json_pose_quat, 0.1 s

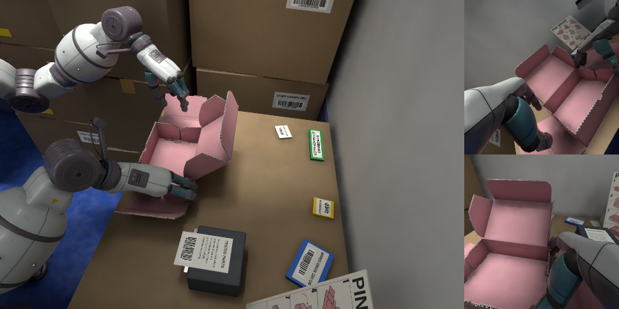R 740 -72 796, 14 46 -88, 93 -37 -6, 119, tips 26 -39 136, 29 143 146, 6 139 148. L 786 170 867, 17 -11 -98, -75 63 -20, 38, tips 21 -18 153, 21 -98 155, 9 -55 93. Base. Camera 808 -544 1415, 16 66 -74, 98 -18 5
{"right": {"position": [0.740, -0.072, 0.796], "rotation": [0.161, -0.806, -0.536, -0.191], "gripper": 0.119, "thumb": [0.026, -0.039, 0.136], "index": [0.029, 0.143, 0.146], "middle": [0.006, 0.139, 0.148]}, "left": {"position": [0.786, 0.170, 0.867], "rotation": [0.056, -0.424, 0.900, -0.086], "gripper": 0.038, "thumb": [0.021, -0.018, 0.153], "index": [0.021, -0.098, 0.155], "middle": [0.009, -0.055, 0.093]}, "base": [0.000, 0.000, 0.000]}

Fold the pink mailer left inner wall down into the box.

{"right": {"position": [0.741, -0.069, 0.786], "rotation": [0.150, -0.804, -0.542, -0.197], "thumb": [0.022, -0.032, 0.140], "index": [0.030, 0.138, 0.148]}, "left": {"position": [0.795, 0.213, 0.881], "rotation": [0.017, -0.535, 0.843, -0.062], "thumb": [0.021, -0.017, 0.153], "index": [0.021, -0.097, 0.155], "middle": [0.009, -0.055, 0.092]}}
